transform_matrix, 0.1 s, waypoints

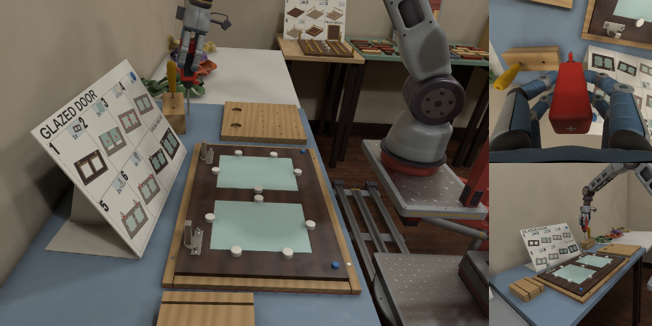R 940 -106 1067, 23 3 -97, -17 99 -1, 35, tips 18 -25 146, 18 26 146, -18 26 146, -18 -24 146. Base. Camera 800 875 1356, -3 -85 -53, -100 0 5
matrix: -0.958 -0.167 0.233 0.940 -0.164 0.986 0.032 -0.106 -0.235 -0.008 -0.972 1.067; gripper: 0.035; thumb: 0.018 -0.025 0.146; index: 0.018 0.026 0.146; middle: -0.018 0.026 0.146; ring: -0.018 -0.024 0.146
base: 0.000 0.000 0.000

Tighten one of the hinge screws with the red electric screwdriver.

matrix: -0.955 -0.169 0.243 0.921 -0.165 0.986 0.037 -0.080 -0.246 -0.005 -0.969 1.064; gripper: 0.021; thumb: 0.018 0.004 0.133; index: 0.018 -0.014 0.126; middle: -0.018 -0.014 0.126; ring: -0.018 0.015 0.127
